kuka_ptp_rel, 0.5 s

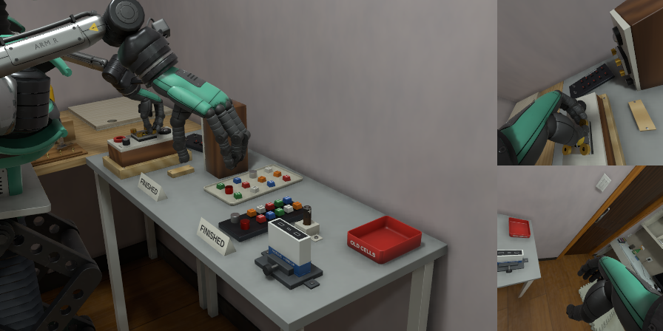R joints 84 138 -54 139 90 -74 48, 261 -479 343, 1 -1 -100, 77 -63 1, 60, tips 15 9 124, 21 84 125, 4 84 125, -12 85 122, -27 87 109. L joints 99 85 -110 128 42 -68 83, 440 342 116, -1 0 -100, -89 -45 1, 8, tips 16 -35 125, 23 -59 125, 6 -58 126, -10 -40 60, -21 -40 55. Torso joints 264. Base. Camera -43 -1186 645, 43 82 -39, 88 -47 -3

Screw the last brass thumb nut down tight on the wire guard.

R: PTP_REL {A1 0.07, A2 0.10, A3 -0.04, A4 0.02, A5 0.04, A6 0.03, A7 -0.08}
R: GRIP(60.5)
L: PTP_REL {A1 -2.47, A2 6.38, A3 3.85, A4 -9.30, A5 36.75, A6 24.72, A7 -72.23}
L: GRIP(0.0)
L: SET_ring({ring_x -0.9, ring_y -0.9, ring_z -2.8})
L: SET_little({little_x -0.4, little_y -1.8, little_z -3.6})
